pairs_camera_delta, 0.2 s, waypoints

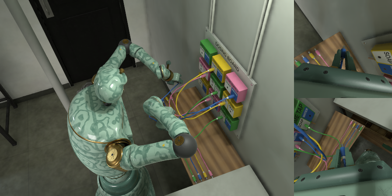R 146 154 1332, 57 57 60, -41 82 -39, 14. L 211 -105 1684, 62 23 75, 76 8 -65, 14. Camera 1423, -11 -64 -76

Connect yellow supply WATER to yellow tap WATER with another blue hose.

R: position x=-7 y=-46 z=-30 rotation rx=+0.8 ry=-3.3 rz=-4.9 grip=-14 | L: position x=-1 y=-6 z=-29 rotation rx=+0.8 ry=+5.6 rz=+2.8 grip=-14
